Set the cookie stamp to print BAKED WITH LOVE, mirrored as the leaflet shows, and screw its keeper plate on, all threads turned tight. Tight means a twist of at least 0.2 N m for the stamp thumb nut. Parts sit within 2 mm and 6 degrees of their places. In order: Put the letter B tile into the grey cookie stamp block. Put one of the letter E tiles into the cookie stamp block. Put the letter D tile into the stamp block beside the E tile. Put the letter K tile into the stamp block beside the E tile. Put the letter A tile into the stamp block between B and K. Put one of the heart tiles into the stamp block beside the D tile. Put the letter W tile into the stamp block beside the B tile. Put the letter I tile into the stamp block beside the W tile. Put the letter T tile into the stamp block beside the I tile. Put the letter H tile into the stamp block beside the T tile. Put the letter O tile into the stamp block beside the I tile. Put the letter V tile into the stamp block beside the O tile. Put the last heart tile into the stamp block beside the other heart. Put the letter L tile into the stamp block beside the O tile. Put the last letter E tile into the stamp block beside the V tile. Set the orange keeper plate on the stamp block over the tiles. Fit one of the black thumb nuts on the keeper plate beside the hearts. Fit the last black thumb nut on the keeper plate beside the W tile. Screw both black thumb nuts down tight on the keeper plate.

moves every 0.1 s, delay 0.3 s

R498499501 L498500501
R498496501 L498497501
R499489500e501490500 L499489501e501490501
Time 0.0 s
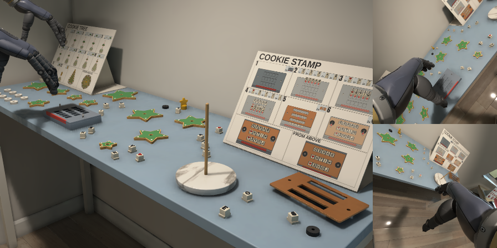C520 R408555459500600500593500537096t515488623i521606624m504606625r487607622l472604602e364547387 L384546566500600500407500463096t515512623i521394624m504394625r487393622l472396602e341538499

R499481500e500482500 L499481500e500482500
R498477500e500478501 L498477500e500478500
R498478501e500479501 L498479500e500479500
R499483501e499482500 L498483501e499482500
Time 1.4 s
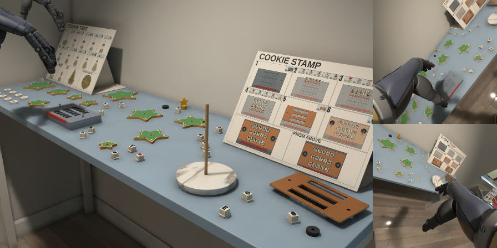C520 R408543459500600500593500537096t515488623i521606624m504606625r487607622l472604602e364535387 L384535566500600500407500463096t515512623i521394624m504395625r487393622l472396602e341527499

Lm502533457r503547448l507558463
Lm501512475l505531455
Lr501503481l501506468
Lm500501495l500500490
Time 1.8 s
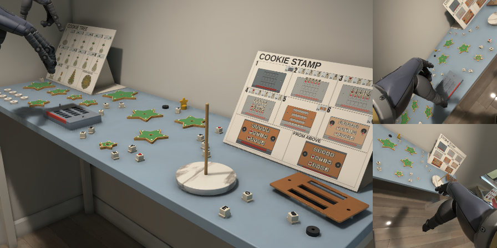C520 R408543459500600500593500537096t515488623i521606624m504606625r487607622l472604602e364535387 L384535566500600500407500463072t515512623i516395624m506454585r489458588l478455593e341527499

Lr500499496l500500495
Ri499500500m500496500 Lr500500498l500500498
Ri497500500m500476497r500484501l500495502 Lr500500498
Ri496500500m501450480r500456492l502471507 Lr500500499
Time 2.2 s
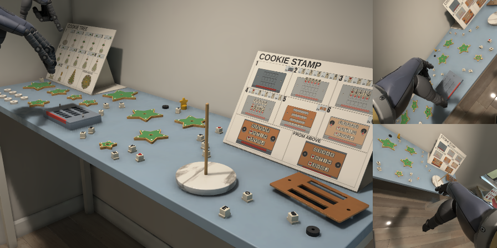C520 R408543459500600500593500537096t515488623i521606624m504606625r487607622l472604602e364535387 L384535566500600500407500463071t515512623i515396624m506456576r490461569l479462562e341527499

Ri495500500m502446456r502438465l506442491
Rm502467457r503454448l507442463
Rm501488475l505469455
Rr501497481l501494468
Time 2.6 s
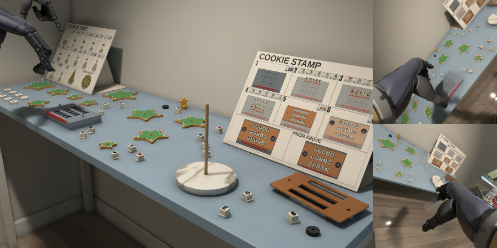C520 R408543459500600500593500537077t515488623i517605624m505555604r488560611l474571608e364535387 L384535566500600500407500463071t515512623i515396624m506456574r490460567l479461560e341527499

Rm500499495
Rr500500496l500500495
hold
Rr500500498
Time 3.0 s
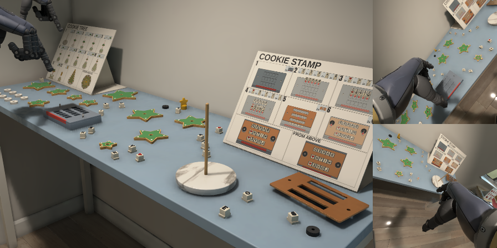C520 R408543459500600500593500537072t515488623i515605624m506543578r490540570l479539563e364535387 L384535566500600500407500463071t515512623i515396624m506456574r490460567l479461560e341527499

Rr500500499
L499499501
L501496502500499499500
L505492504501498497500e502502506
L508487506502498495500e503504511
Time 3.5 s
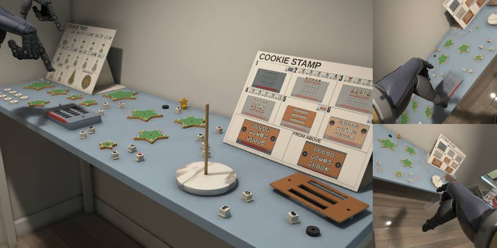C520 R408543459500600500593500537072t515488623i515605624m506544574r490540567l478539559e364535387 L384535566500600500407500463071t515512623i515396624m506456574r490460567l479461560e341527499

L512483507503497494500e503505513
L515479508503496494500e504505516
L517476508503496493500e505506519
L519474508504496492500e505507522
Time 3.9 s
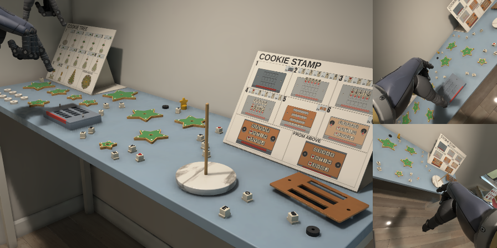C520 R408543459500600500593500537072t515488623i515605624m506544574r490540566l478539559e365535387 L389530568506600503409506460071t515512623i515396624m506456574r490460567l479461560e342528503

L521473507504496491500e504508524
L523474505503496491500e503508527
L524476502503496491500e501510529
L524481500503496492500e500509531
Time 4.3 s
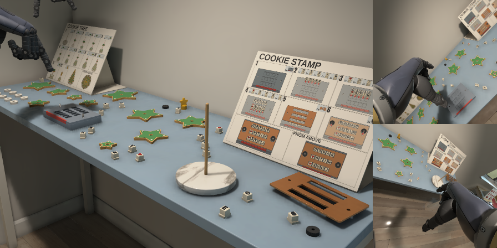C520 R408543459500600500593500537072t515488623i515605624m506544574r490540566l478539559e365535387 L398519572516598509413519455071t515512623i515396624m506456574r490460567l479461560e345530512

L524487499502497494500e499509533
L524493498501497495500e497509535
L524502497500497496500e495509535
L522511497499496498500e493509535
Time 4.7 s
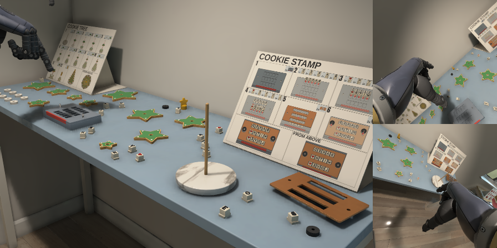C520 R408543459500600500593500537072t515488623i515605624m506544574r490540566l478539559e364535387 L410510572526595515418530451071t515512623i515396624m506456574r490460567l479461560e345534526

L520520498498496500500e491508535
L517529501497495501500e489507534
L513536504496494503500e487507533
L509544506495493504500e486506531
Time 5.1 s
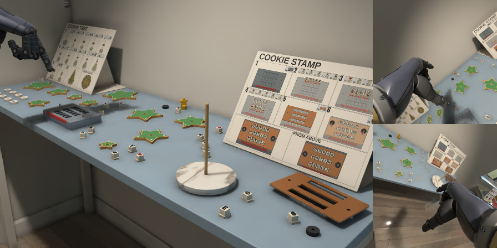C520 R408543459500600500593500537072t515488623i515605624m506544574r490540566l478539559e365535387 L421515570527595516422531446071t515512623i515396624m506456574r490460567l479461560e342537541

L505548510494492504500e485506529
L500551513494491505500e485505527
L495553515494490506500e485504525
L491552516495490506500e485503522
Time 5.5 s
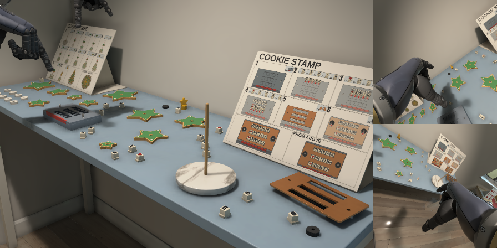C520 R408543459500600500593500537072t515488623i515605624m506544574r490540566l478539559e364535387 L426533573520597512427523436071t515512623i515396624m506456574r490460567l479461560e336540555

L487550517495490505500e485504519
L485546517495489505500e486503517
L484541516496490505500e488501515
L484536515496491504500e490500512
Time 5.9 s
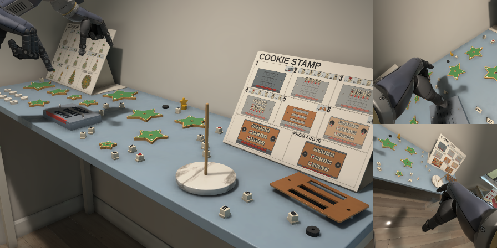C520 R408543460500600500593500537072t515488623i515605624m506544574r490540566l478539559e364535387 L422557579509599506436511424071t515512623i515396624m506456574r490460567l479461560e329542565

L485530513497492503500e491501509
L487523510498494503500e494500507
L490516507499495502500e497500505
L494509504499497501500e499499503
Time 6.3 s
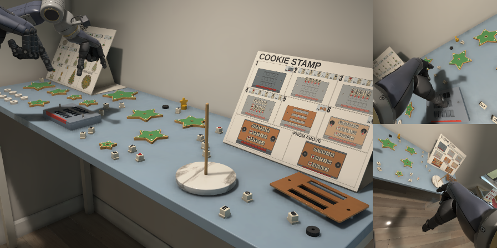C520 R408543460500600500593500537072t515488623i515605624m506544574r490540566l478539559e364535387 L416572585503600502446503416071t515512623i515396624m506456574r490460567l479461560e325543569

L497504502
hold
hold
hold
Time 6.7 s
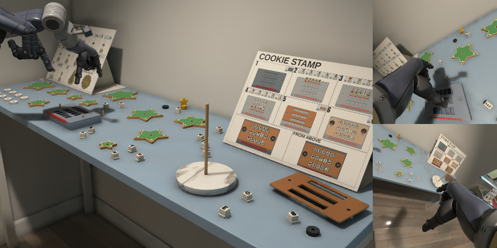C520 R408543460500600500593500537072t515488623i515605624m506544574r490540566l478539559e365535387 L413578588500600500451500413071t515512623i515396624m506456574r490460567l479461560e322544572

hold
L498498500
hold
hold
L498499500
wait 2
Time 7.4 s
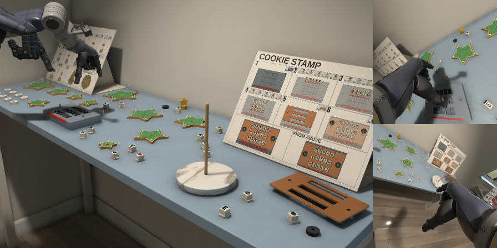C520 R408543460500600500593500537072t515488623i515605624m506544574r490540566l478539559e365535387 L413578588500600500451500413071t515512623i515396624m506456574r490460567l479461560e322544572

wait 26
Rt500504501i500491502 L488499495t500496501i500504501
Rt500512502i500483502 L476499491t500488501i500512501
Rt500511501i500484501 L464500487t500488501i500512500
Rt500512500i500489500 L455500483t500487500i500508499
Rt500510500i500489500 L449500480t500488500i500509499e465524495
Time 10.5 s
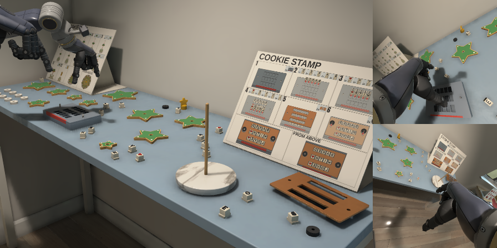C520 R408543460500600500593500537067t515490624i515600625m506544574r490540566l478539559e365535387 L410578587500600500451500413066t515510624i515400626m506456574r490460567l479461560e321545572

Rt500511500i500488500 L447500479t500487500i500513500e463523492
Rt500512500i500489500 L446500479t500487500i500513500e462523486
Rt500510500i500495500 L446500479t500489500i500511500e462522480
Rt500510500i500496500 L448501480t500492500i500505500e463521475
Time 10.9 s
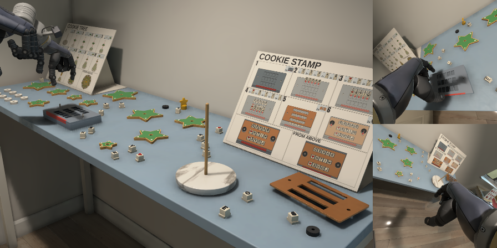C520 R408543460500600500593500537040t515507625i515580626m506544574r490540566l478539559e365535387 L387578578501600500451501413039t515491624i515417625m506456574r490460567l479461560e303558569

Rt500499500i500496500 L452501481t500499500i500503500
Rt500504499i501490498m500500498r500501498l500500499 L460500485t500498500
Rt500501500i500499500m501500500r500501500l501500500 L471500489i500504500r500500499l500500499
Rt500508499i500495499m500500499r500500499 L484501494t500492499i500509499m500500498r500500498l500499498
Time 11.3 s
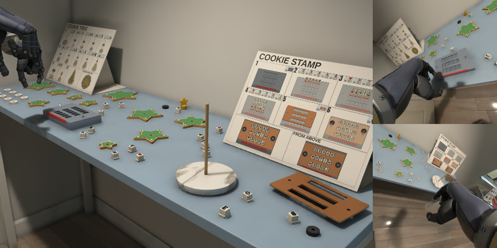C520 R408543460500600500593500537025t515518625i515573626m506544574r490540566l478539559e365535387 L365578569501600500451501413023t515480624i515427625m506456574r490460567l479461560e285568558

Rt500502500i499504501m500500501r500500501l500500501 Lt500497500i500503500m500500499r500500499l500500499
Rt500502500 Lt500501500i500497500m500500501l501500500
Lt500503500r500500501
Ri500501500 Lt500502500m500500501l500500501
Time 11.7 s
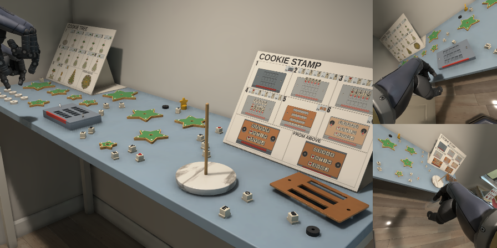C520 R408543459500600500593500537019t515522624i516568625m506543573r490540566l479539559e365535387 L358578566501600500451500413017t515476624i515433625m506457573r490460565l478461559e280571550

hold
R497499499
hold
R498499500
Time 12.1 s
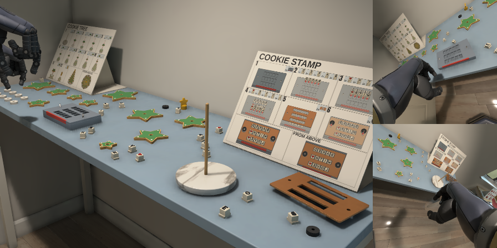C520 R408543460500600500593500537021t515522624i515572626m506544574r490540566l478539560e365535387 L358578566500600500451500413021t515478624i516428625m506457575r490460566l479461560e280570550

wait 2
B501500500
B506498499
B513495498
B521492497
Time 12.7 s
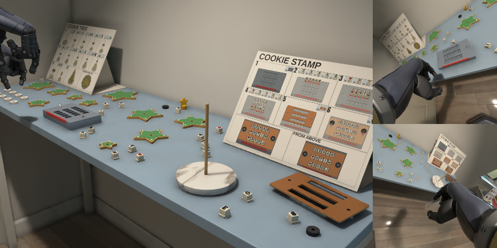C520 R408543459500600500593500537021t515522624i515572626m506544574r490540566l478539560e365535387 L358578566500600500451500413021t515478624i516428625m506457575r490460566l478461560e280570550

B527489497
B534487496
B540485495
B545483493
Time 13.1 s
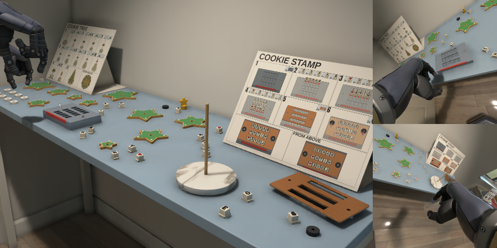C520 R416543459500600500593500537021t515522624i515572626m506544574r490540566l478539560e373535387 L367578566500600500451500413021t515478624i516428625m506457575r490460566l478461560e289570550

B549481493
B553480493
B556478493
B557477492
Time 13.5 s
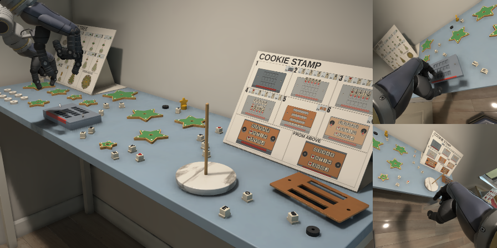C520 R437543457500600500594500535021t515522624i515572626m506544574r490540566l478539560e392535385 L390578565500600500449500414021t515478624i516428625m506457575r490460566l478461560e311570550

B559477492
B559478492
B558478492
B557478492
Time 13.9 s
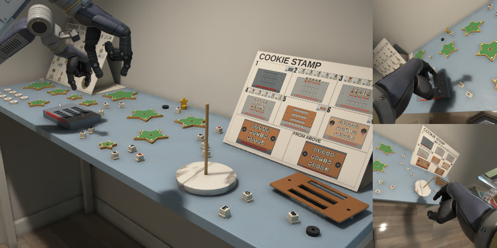C520 R463543453500600500595500533021t515522624i515572626m506544574r490540566l478539560e417535383 L419578562500600500447500415021t515478624i516428625m506457575r490460566l478461560e340570550

B555479493
R498499500 B551480493
B547482493
B542484494
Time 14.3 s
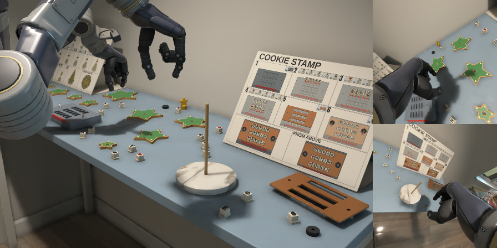C520 R490543449500600500595500530021t515522624i515572626m506544574r490540566l478539560e441535380 L448578559500600500445500416021t515478624i516428625m506457575r490460566l478461560e368570548

B536486495
B530488496
B524491497
B517494498
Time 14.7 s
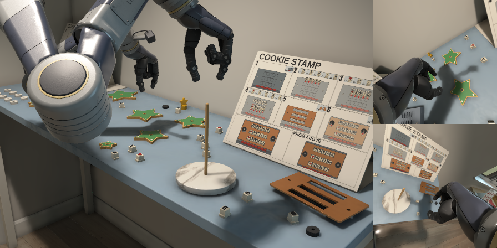C520 R509543445500600500596500529021t515522624i515572626m506544574r490540566l478539560e459535377 L470578556500600500444500417021t515478624i516428625m506457575r490460566l478461560e390571547

B509496499
hold
hold
hold
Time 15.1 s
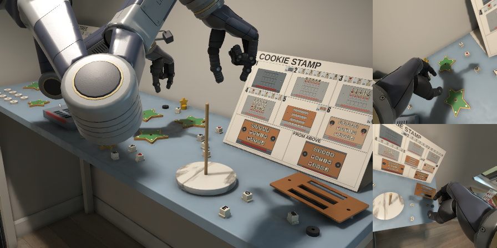C520 R518543444499600500596500528021t515522624i515572626m506544574r490540566l478539560e467535376 L479578555500600500443500418021t515478624i516428625m506457575r490460566l478461560e399571546

hold
hold
hold
hold
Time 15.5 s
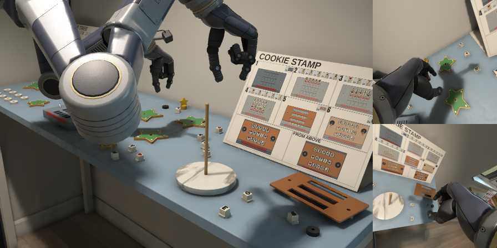C520 R517543444500600500596500528021t515522624i515572626m506544574r490540566l478539560e467535376 L478578555500600500443500418021t515478624i516428625m506457575r490460566l478461560e399570546

hold
R504509497 L509502503499500499500
R512521495 L521507507498500497500
R521533492 L534511510497501496500
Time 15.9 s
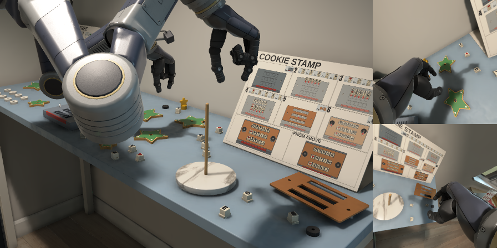C520 R517543444500600500596500528021t515522624i515572626m506544574r490540566l478539560e467535376 L478578555500600500443500418021t515478624i516428625m506457575r490460566l478461560e399570546

R526541489e481518501 L543513513497501495500
R528546488e481517502 L548514514497500494500
R529547487e484516505 L550515515496500494500
R529548487e489515507 L551515515496501493500
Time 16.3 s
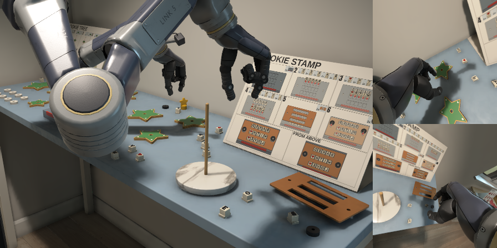C520 R524554441499600500596501528021t515522624i515572626m506544574r490540566l478539560e463540376 L490582558504600497442500418021t515478624i516428625m506457574r490460566l478461560e403569551

R529549487e493513508 L552515515496501493500
R529549487e498510508 L551517515496501493500
R528549488e501507509 L549519515496500493500
R523550490e502508511 L541526512497500494500
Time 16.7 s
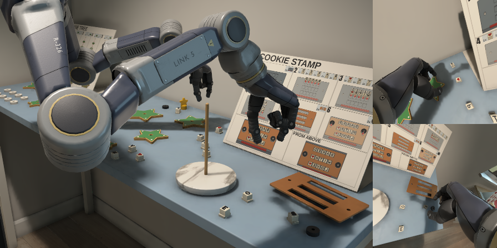C520 R539578435499600500596501528021t515522624i515572626m506544574r490540566l478539560e456548379 L515590565513599490442500419021t515478624i516428625m506457574r490460566l478461560e418561561

R516549492e501508511 L531531509498500495500
R508541496e499509510 L516532505499500497500
R502530499e498507508 L504527502
R498516501 L498516500
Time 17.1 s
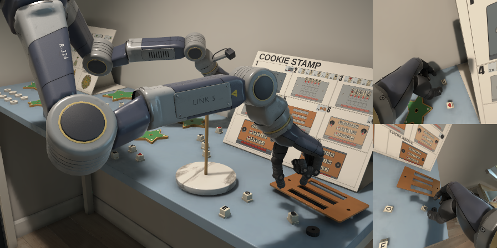C520 R549600430499600500596501528021t515522624i515572626m506544574r490540566l478539560e457551383 L535601570520597485441500419021t515478624i516428625m506457574r490460566l478461560e429556562

R498504500
hold
hold
hold
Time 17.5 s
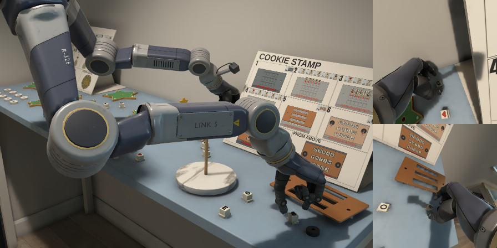C520 R550608430500600500596500528021t515522624i515572626m506544574r490540566l478539560e456553385 L536608570521597485441500419021t515478624i516428625m506457574r490460566l478461560e430556561

hold
hold
R500499501
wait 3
R498506499t500505500i500494500 L499507501499503500500t500495500i500504500
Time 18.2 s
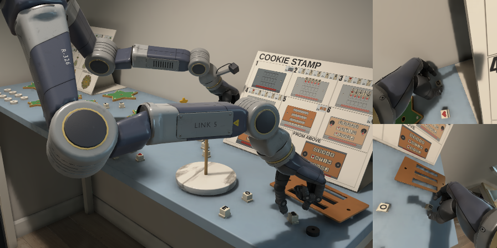C520 R550608430500600500596500528021t515522624i515572626m506544574r490540566l478539560e456553386 L536608570521597485441500419021t515478624i516428625m506457574r490460566l478461560e430556561

R497512498500501499500 L499513501499505500500
R497511499i500494500 L499510500t500495500i500504500
R498504500t500504500i500494500 L499504500500502500500t500496500i500504500
Rt499504500i500494500 L499501500t500497500i500504500
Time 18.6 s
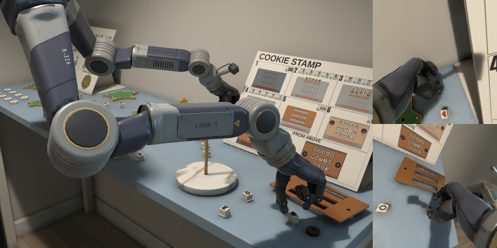C520 R550610430500600500596500528017t515525624i515569626m506544574r490540566l478539560e455554386 L536610571520597484439500421018t515476624i516430625m506457574r490460566l478461560e429556561

Ri500494500 Lt500497500i500504500
Rt500504500i501494500 Lt500496500i500504500
Rt500504500i501494500 Li500504500
Rt500501500i500497499 Lt500496500i500504500
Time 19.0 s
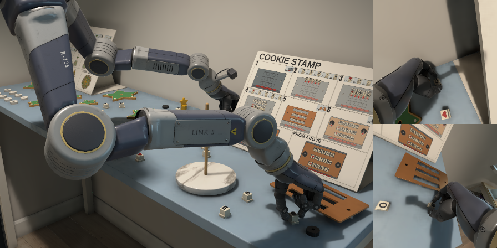C520 R550612429501600500596500527008t515530624i515561626m506544574r490540566l478539560e455555387 L536613570520597483437499423011t515471624i516434625m506457574r490460566l478461560e429556561

R499500500t501507498i501491497m500500499r500500499l501500499 L499499500t500496500i500505500
Rt501514495i502486494m500500497r500500497l501500497 Lt499500500i500501500
Rt502518494i503483493 Lt500495498i501506498m500500499r500500499l501500499
R499498500m500500497r500500497l501500497 L499498500t501488496i502512496m500500497r500500497l501500497
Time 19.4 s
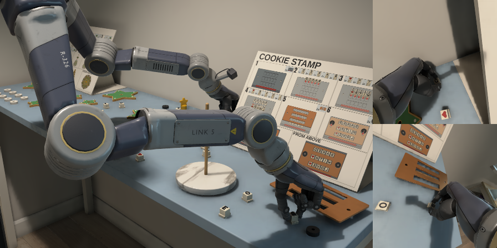C520 R550612430501600500596499527006t515530625i516558626m506544574r490540566l478539560e455555387 L536613570520597483437499422005t515468624i516438626m506457574r490460566l478461560e429556561

R499494500t502518494m500500497r500500497l501500497 L499495500t502483494i502516494
R499487500m500500497r500500497 L499487500m500500497r500500497l501500497
R499480500i503483494m500500497r500500497l500500498 L499480500m500500497r500500497l501500497
R498471500m500500497r500500497l500500498e506491492 L498475500t502484495i503516494m500500497r500500497
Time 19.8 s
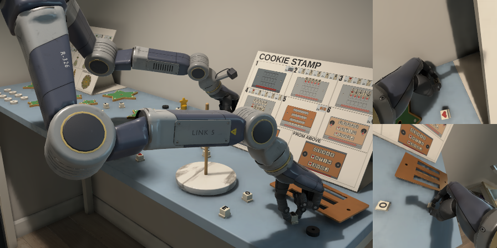C520 R550612430500600500596500527004t515532624i516557625m506544571r490540563l479539557e455555387 L536612570520597483437499422003t515467624i516440625m506456573r490460565l479461559e429556561

R496463501500497500500 L498473500m500500497r500500497l500500498
R487455505500489500500m500500497r499501498l500501498 L499473500m500500497r500500497l500500498
R477448509500481501500 L499477500e504494507
R470446512500475501500 L499486500m500500497r500499498l500499498
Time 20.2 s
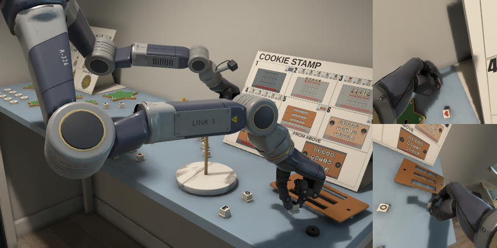C520 R550604429501600500596499527004t515532624i516557626m507544567r491540559l479539554e455553385 L536605570520597483437500422003t515466624i516441625m506456569r491460561l480461555e429556562

R466447513500472500500i503482493m500501498r500501499l500501499e502476479 L499495500
R465448514500470500500 Lm500500497r499499499
R465448514500469501500
R465449513501470501500r500501499l500501500 Lm500499498r499499499l500499499
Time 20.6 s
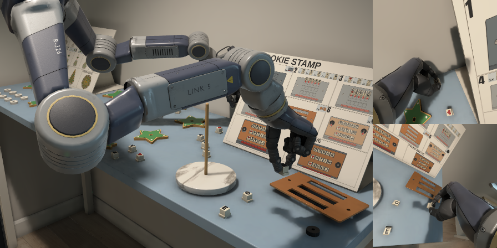C520 R540580434501600500584499555004t515532624i516557626m507544564r490541558l479540552e455544374 L536596570520597483437500422002t515466624i516440625m506456566r491460558l479460552e430554564

R467452513501472501500
R473461511500477501500e515478495
R480471508500483501500e513482497 Lr500498499l500499500
R489484505501491501500
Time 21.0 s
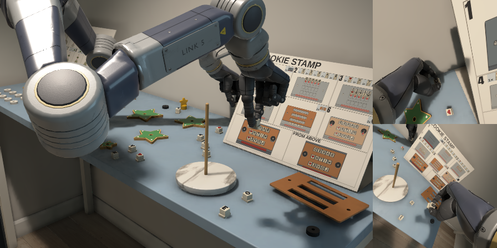C520 R525558439501600500552499585004t515532624i516557626m507545563r490542556l478541551e459534369 L536596570520597483437499422003t515466624i516440625m506455563r490459557l479459551e430554564

R496494502
hold
hold
R498499500500499500500
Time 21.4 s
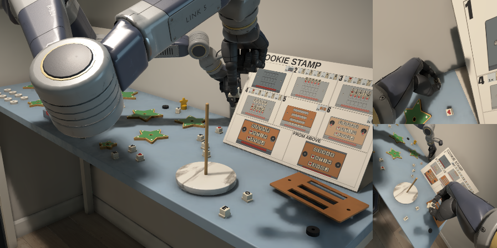C520 R518548442500600500533500594004t515532624i516557626m507545563r490542556l478542551e462529368 L536596570520597483437499422003t515466624i516440625m506455563r490457556l478458551e430554564

B497504500
B493510500
R498499502 B488517500
B483524500
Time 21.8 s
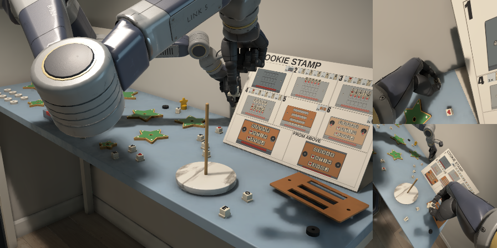C520 R518548442500600501532499595004t515532624i516557626m507545563r490542556l478542551e461529369 L536596570520597483437499422003t515466624i516440625m506455563r490457556l478458551e429554565

Rt503517495r500501499 B478532500
L497499502 B474538500
B470542500
B467546499
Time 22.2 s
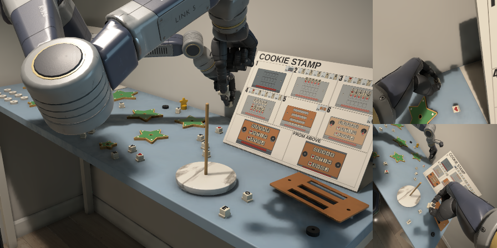C520 R510548448500600501532499595004t515532624i516557626m507545563r490542556l478542551e452529377 L528596576520597483437500422003t515466624i516440625m506455563r490457556l478458551e419554573

B465551499
B463554500
B461555500
B460556500
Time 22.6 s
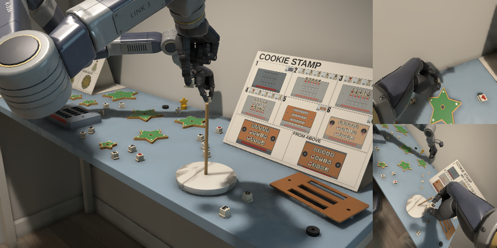C520 R492548463500600501532499595004t515532624i516557626m507545563r490543556l478542551e432529392 L510596591520597483437499423003t515466624i516440625m506455563r490457556l478458551e400554588

R498499500 B460557500
B460557500
B462555499
B464552499
